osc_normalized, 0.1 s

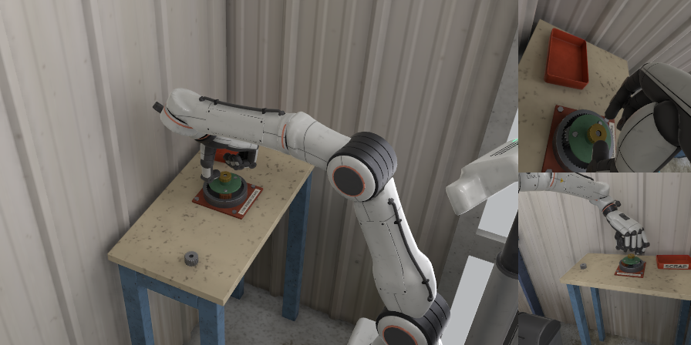R 593 -227 822, 1 1 -100, -36 -93 -1, 22, tips 23 36 154, 24 97 156, 9 62 106, -14 57 94, -30 55 85. Camera 17 874 1880, 31 -70 -65, -91 -42 2

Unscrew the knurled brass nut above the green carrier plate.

[0.001, -0.003, -0.038, 0.000, 0.000, 0.000, 0.68, 0.000, 0.000, 0.000, 0.000, 0.000, 0.000, 0.000, 0.000, 0.000, 0.000, 0.000, 0.000, 0.000, 0.000, 0.000]
